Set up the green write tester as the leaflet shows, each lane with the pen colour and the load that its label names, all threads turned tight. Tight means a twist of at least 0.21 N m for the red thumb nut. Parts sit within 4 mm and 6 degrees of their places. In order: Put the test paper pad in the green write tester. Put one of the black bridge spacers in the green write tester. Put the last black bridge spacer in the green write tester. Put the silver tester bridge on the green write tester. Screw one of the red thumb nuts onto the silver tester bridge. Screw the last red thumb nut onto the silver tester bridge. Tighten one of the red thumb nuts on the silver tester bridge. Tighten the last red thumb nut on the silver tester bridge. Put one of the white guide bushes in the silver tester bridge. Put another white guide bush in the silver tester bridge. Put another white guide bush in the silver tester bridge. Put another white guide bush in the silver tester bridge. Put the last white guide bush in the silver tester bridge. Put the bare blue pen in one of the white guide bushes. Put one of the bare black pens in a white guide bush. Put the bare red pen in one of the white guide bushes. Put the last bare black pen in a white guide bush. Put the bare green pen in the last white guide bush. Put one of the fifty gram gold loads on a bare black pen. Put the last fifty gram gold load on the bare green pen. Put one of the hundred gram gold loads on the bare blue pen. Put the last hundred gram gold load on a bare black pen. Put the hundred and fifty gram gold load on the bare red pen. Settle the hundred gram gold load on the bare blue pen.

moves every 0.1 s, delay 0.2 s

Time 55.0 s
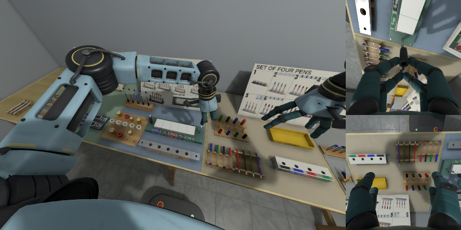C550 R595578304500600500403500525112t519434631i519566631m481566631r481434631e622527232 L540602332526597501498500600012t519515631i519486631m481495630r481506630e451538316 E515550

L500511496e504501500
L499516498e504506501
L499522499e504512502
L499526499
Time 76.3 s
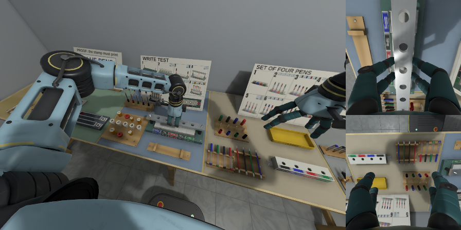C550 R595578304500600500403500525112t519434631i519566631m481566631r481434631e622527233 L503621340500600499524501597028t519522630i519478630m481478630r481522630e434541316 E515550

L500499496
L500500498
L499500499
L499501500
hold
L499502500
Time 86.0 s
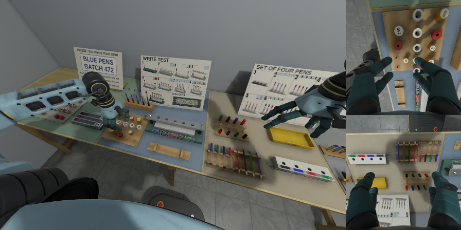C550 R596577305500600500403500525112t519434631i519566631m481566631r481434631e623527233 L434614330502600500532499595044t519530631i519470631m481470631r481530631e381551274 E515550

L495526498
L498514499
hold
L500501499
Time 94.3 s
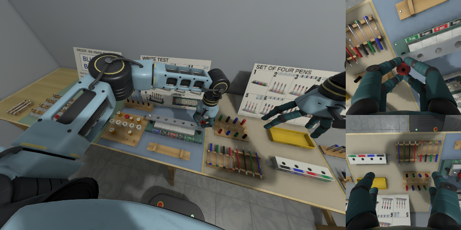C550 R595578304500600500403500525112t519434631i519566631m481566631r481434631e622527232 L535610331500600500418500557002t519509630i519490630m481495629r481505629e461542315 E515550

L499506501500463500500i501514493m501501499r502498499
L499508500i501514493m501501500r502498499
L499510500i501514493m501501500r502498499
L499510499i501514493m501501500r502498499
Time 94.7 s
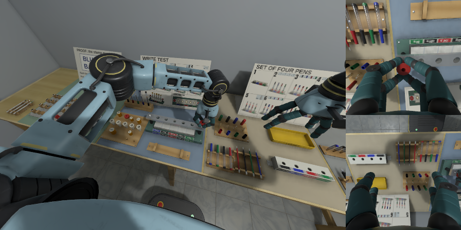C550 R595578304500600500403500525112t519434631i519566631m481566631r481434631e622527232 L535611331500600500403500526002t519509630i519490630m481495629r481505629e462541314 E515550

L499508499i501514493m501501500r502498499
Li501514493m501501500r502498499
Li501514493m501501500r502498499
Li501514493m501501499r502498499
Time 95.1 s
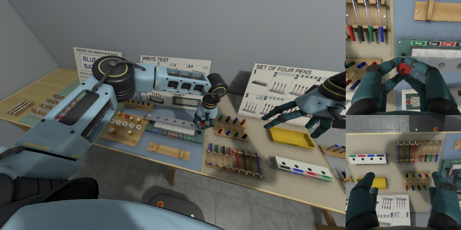C550 R595578304500600500403500525112t519434631i519566631m481566631r481434631e622527232 L536615331500600500402500522002t519509630i519490630m481495629r481505629e462543314 E515550

Li501514493m501500499r502498499
Li502514493m501500500r502498499
L498499499500506500500i502514493m501501500r502498499
L498499499500517500500i502514493m501501500r502498499
L498500499500534500500i502514493m501501500r502498499
L498500499500552500500i502514493m501501500r502498499
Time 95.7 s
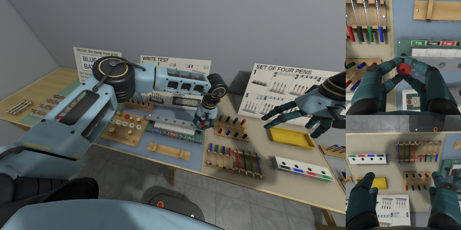C550 R595578304500600500403500525112t519434631i519566631m481566631r481434631e622527232 L536615331500600500403500525002t519509630i519490630m481495629r481505629e462543315 E515550

L498500499500566500500i502514493m501501500r502498499
L498500499500573500500i502514493m501501500r502498500
L498500499500575500500i502514493m501501500r502498500
L498500500500576500500i502514493m501501500r502498499
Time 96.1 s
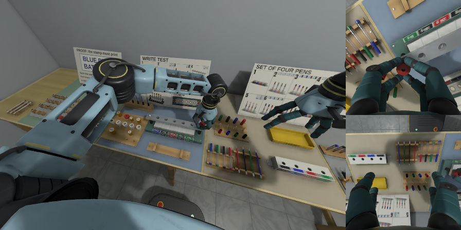C550 R595578304500600500403500525112t519434631i519566631m481566631r481434631e622527233 L535615331500600500433500574003t519509630i519490630m481495629r481505629e462544315 E515550

L498500500500576500500i502514493m501501500r502498499
L498500500500576500500i502514493m502501500r502498499e502503500
L498500500500576500500i502514493m502501499r502498499
L498500500500576500500i502514493m502501499r502498499
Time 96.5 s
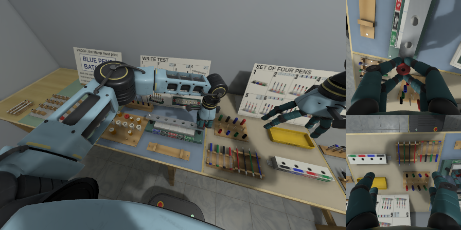C550 R595578304500600500403500525112t519434631i519566631m481566631r481434631e622527233 L536615331500600499513501599003t519509630i519490630m481495629r481505629e462546315 E515550

L498500501500576499500i502514493m502501499r502498499
L498500501500576499500i502514493m502501500r502498499
L498500501500576499500i502514493m502501500r502498499
L498500501500576500500i502514493m502501500r502498499
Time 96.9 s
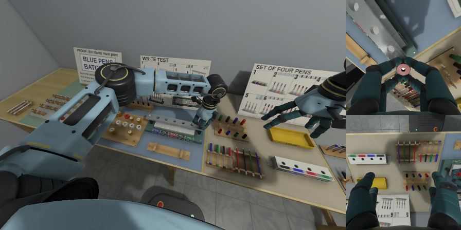C550 R595578304500600500403500525112t519434631i519566631m481566631r481434631e622527233 L535615331500600499584501554002t519509630i519490630m481495629r481505629e462547315 E515550

L499500501501576500500i502514493m502501500r502498499
L499500501501576499500i502514493m502501500r502498499
L499500501500576499500i502514493m502500500r502497499
L499500501500576499500i502514494m502501500r502498500
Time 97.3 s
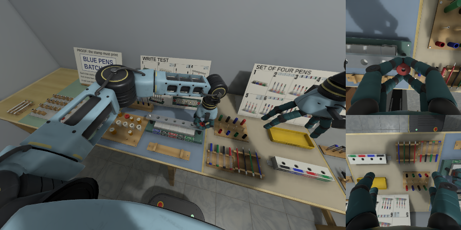C550 R595578305500600500403500525112t519434631i519566631m481566631r481434631e622527233 L535615331499600500595501470002t519509630i519490630m481495629r481505629e462549316 E515550

L500500501500576500500i502514494m502500500r502497500
L500500501500576500500i502514493m502500500r502497499
L500500501500576500500i502514493m502500500r502497499
L500500500500576500500i502514493m502501500r502497499
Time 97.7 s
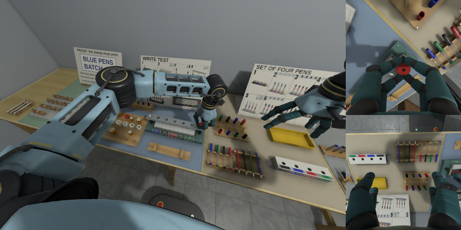C550 R595578304500600500403500525112t519434631i519566631m481566631r481434631e622527233 L535615331499600500539500408002t519509630i519490630m481496629r481505630e461550316 E515550

L500500500500576499500i502514494m502500500r502498499
L500500500499576499500i502514494m502500500r502498499
L500500500499572500500i502514494m502500500r502497499
L500500499500565500500i502514493m502500500r502497499
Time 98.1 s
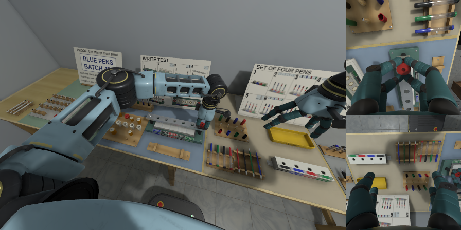C550 R595578304500600500403500525112t519434631i519566631m481566631r481434631e622527233 L535615331500600500455500411002t519509630i519490630m481496629r481505630e461550315 E515550

L499500499500550500500i502514493m502500500r502497499
L499500499500530499500t498492497i502514493m502500500r502497499
Li502514493m502500500r502497499
L499500499500504500500i502514493m502501500r502498499
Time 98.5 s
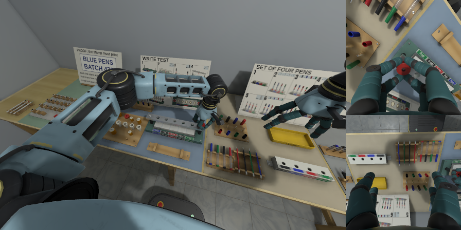C550 R595578304500600500403500525112t519434631i519566631m481566631r481434631e622527233 L535615331500600500408500461002t519509630i519490630m481495629r481505630e461551315 E515550

Li502514493m502501500r502498499
Li502514493m502501499r502498499
Rt500506500i500494500m500494500r500506500 Lt499494497i501511495m501501499r502498499
Rt500512500i500488500m500488500r500512500 Lt500498499i500504499m501500500r501499500
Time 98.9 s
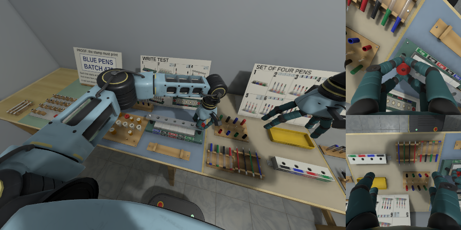C550 R595578304500600500403500525112t519434631i519566631m481566631r481434631e622527233 L535615331500600500406500467003t519509630i519490630m481495629r481505629e461551315 E515550

Rt500512500 Lt500501500i500499500m500499500r500501500
Rt500511500i500489500m500489500r500511500 Lt500503500i500497500m500496500r500503500
Rt500511500i500489500m500489500r500511500 Lt500505500i500495500m500494501r500506500
Rt500511500i500489500m500489500r500511500 Lt499510500i500490500m500486501r500515501
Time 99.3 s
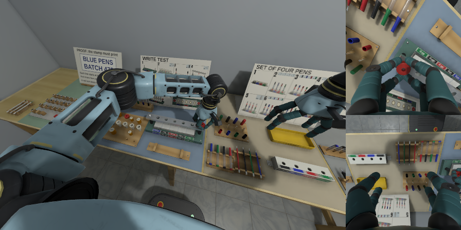C550 R595578304500600500403500525093t519446631i519555631m481555631r481445631e622527232 L535615331499600500406499467005t519511630i519489630m481495629r481505629e461551315 E515550

Rt500511500i500489500m500489500r500511500 Lt499510501i500489501m500483503r500518502
Rt500511500i500489500m500489500r500511500 Lm500486502r500517502
Rt500511500i500489500m500489500r500511500 Lt500501501i500499500m500495501r500506501
Rt500512500i500489500m500489500r500511500 Lt500498500i500502500m500501500r500499500
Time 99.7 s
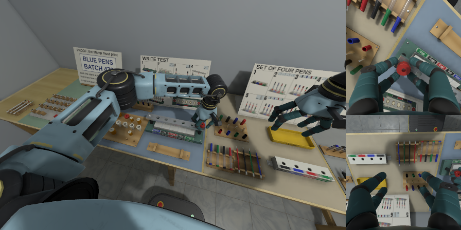C550 R595578304500600500403500525067t519460631i519543632m481543632r481457632e622527232 L535615331499600500406499467025t519521631i519480631m481482630r481519631e461551315 E515550

Rt500512500i500489500m500489500r500511500 Lm500502500
Rt500513499i500488499m500488499r500512499 Lr500497500
Rt500506499i500487499m500487499r500513499
Rt500505500i500494500m500494500r500506500
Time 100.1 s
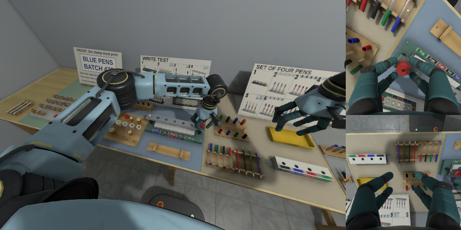C550 R595578304500600500403500525040t519474632i519530632m481530632r481470632e622527232 L535615331499600500406499467023t519520631i519480631m481480631r481521631e461551315 E515550

Ri500495500m500495500r500505500
Rt500504499i500495499m500495499r500505499
Rt500511496i500483494m500483494r500517494 L499498499
Rt500499500i500499500m500499500r500501500 L499491499500499500500
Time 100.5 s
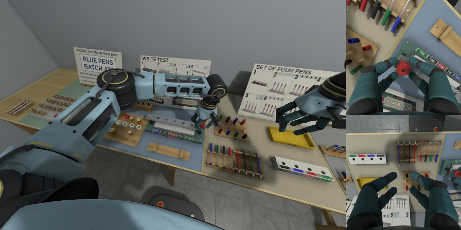C550 R595578304500600500403500525025t519481631i519521631m481521631r481479631e622527233 L535615331499600500406499467023t519520631i519480631m481480631r481520631e461551315 E515550

Rt500497501 L497482500500497500500e500489500
L490470502500487500500
R497499500500499500500 L479463505500476500500
R490500503500496500500 L462467510500463500500
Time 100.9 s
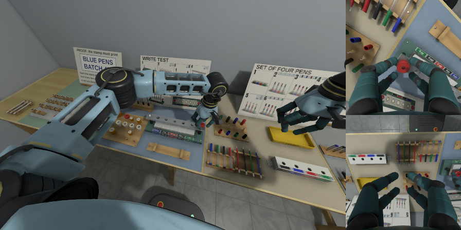C550 R595578304500600500403500525019t519482631i519517630m481517630r481483630e622527232 L535612331499600500406499465023t519520631i519480631m481480631r481520631e461550315 E515550

R481501507500491500500 L448478514500454500500
R469503513500482500500 L438490517500447500500
R458504518500474500500 L434498518500442500500
R452505521500466500500e482487536 L434503518499439500500
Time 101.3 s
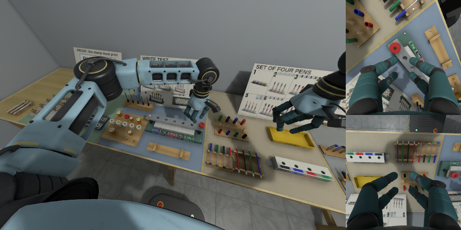C550 R592578306500600500402500519022t519481631i519519631m481519631r481481631e621527234 L523602335500600500428500430023t519520631i519480631m481480631r481520631e451544317 E515550

R449506522500461500500e479488539 L435505517499437500500
R448506522501457500500e476491540 L438505516499437501500
R447506522501454500500e475496541 L439505515500437501500
R447506523501452501500e473498540 L441504515500437501500
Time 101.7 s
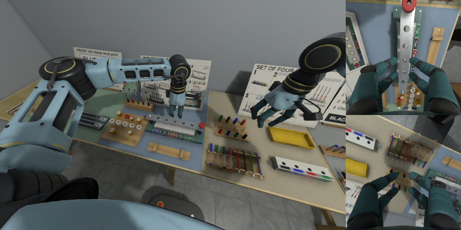C550 R577580313500600499402500481022t519481631i519519631m481519631r481481631e616523245 L502603340501600500489500401023t519520631i519480631m481480631r481520631e432544316 E515550

R447506523500451501500e471501540 L442504515500437501500
R448507523500451501500e469503539 L443504515500437500500
R448508523501452501500e467506538 L444504515500437500500
R450512522501453501500e467509536 L444504515500437500500
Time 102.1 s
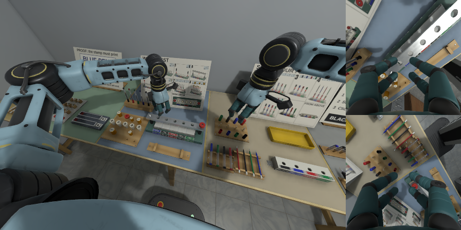C550 R560582320501600499426500433022t519481631i519519631m481519631r481481631e607521258 L483605346500600500558500418023t519520631i519481631m481480631r481520631e417544311 E515550

R452518520501455501500e467514534 L443504515500437501500
R459529517501458501500e471518530 L442504515500437501500
R467538515501461501500 L440504516500437501500
R478543510501467501500 L439505516500438501500
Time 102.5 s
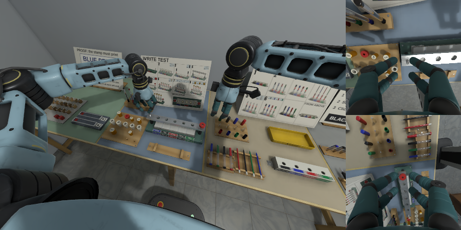C550 R544587327501600499470499405022t519481631i519519631m481519631r481481631e596524270 L464606351501600500597499477023t519520631i519481631m481480631r481520631e405545304 E515550

R488544505501474500500 L438507516500439501500
R495538501501484500500 L440515515500441501500
R499530499 L445525514500444501500e490506490
R501519499 L457538511500451501500
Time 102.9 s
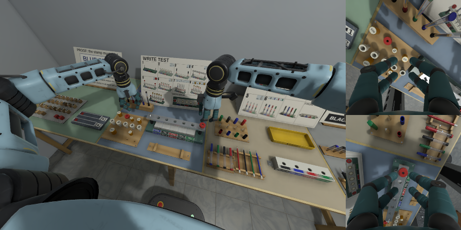C550 R536600331500600499506499400022t519481631i519519631m481519631r481481631e590531277 L444608356500600500589500546023t519520631i519481631m481480631r481520631e397547297 E515550

L470545508500458501500
R501503499 L485542504501471501500
L494534501501483501500
L499520499501492500500
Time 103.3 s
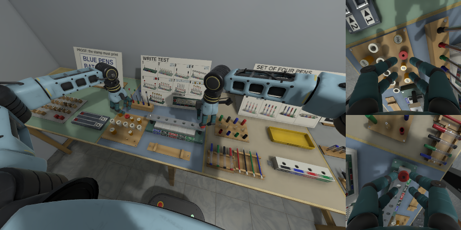C550 R536607331500600500510500400022t519481631i519519631m481519631r481481631e590535279 L430621360500600499550501586023t519520631i519481631m481480631r481520631e394550294 E515550

hold
hold
hold
hold
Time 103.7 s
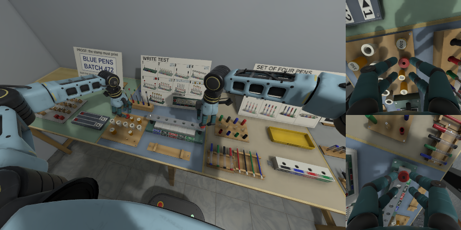C550 R536607331500600500510500400022t519481631i519519631m481519631r481481631e590535279 L429628360500600500540500591023t519520631i519481631m481480631r481520631e394552295 E515550

hold
hold
L503499498
hold
L503498498
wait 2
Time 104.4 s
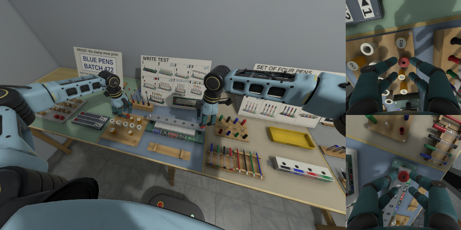C550 R536607331500600500510500400022t519481631i519519631m481519631r481481631e590535279 L429628360500600500541500591023t519520631i519481631m481480631r481520631e394552295 E515550

hold
L500508500
L500516500
L500522500
L500521499
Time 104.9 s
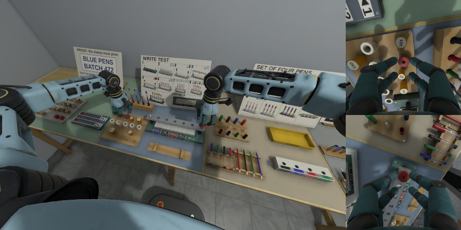C550 R536607331500600500510500400022t519481631i519519631m481519631r481481631e590535279 L429628360500600500541500591023t519520631i519481631m481480631r481520631e395552295 E515550

L501514499501501500500
L501507499
hold
hold
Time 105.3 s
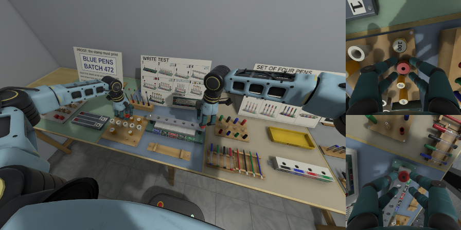C550 R536607331500600500510500400022t519481631i519519631m481519631r481481631e590535279 L429635360500600500541500591023t519520631i519481631m481480631r481520631e396554296 E515550

hold
Lt500496500i500505500m500505500r500495500
hold
Lt500496500m500505500r500495500
Lt500496500i500505500m500505500r500495500
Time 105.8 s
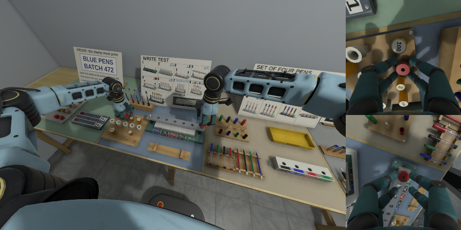C550 R536607331500600500510500400022t519481631i519519631m481519631r481481631e590535279 L429636360500600500541500591019t519518631i519482631m481482631r481518631e396554296 E515550

Lt500496500i500505500m500505500r500495500
Lt500496500m500505500r500495500
Lt500496500i500505500m500505500r500495500
Lt500501500i500505500m500501500r500495500
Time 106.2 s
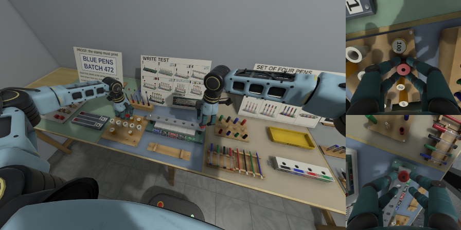C550 R536607331500600500510500400022t519481631i519519631m481519631r481481631e590535279 L429636360500600500541500591009t519513631i519488631m481488631r481512631e396554296 E515550

Lt500501500i500506500r500494500
Li500506499m500499499r500493499
Lt500496499i500504498m500505498r500495498
Lt500493498i500509495m500511496r500491495
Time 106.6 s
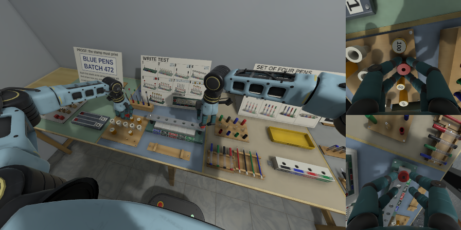C550 R536607331500600500510500400022t519481631i519519631m481519631r481481631e590535279 L429636361500600500541500591007t519513631i519490632m481488632r481510632e396554296 E515550

Lt500491496i500514493m500515494r500486492
Lt500492496m500514494
R501501498501494500500e499498500 L500495499500499501500
R502505498501484501500 L501487499500498501500r500487494
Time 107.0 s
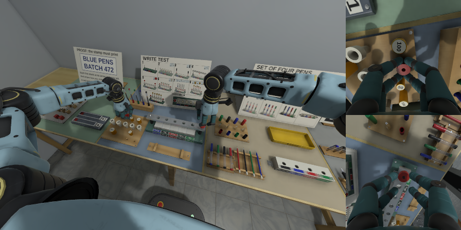C550 R536607331500600500510500400022t519481631i519519631m481519631r481481631e590535279 L429636360500600500541500591000t519509630i519492631m481493630r481508631e396554296 E515550

R502509498501474501500 L506477497500489500500
R502511498500468501500 L516466494500476500500
R502509499500467500500 L526462490500462500500
R501506499500468500500e499505502 L533463488500452500500e505487503
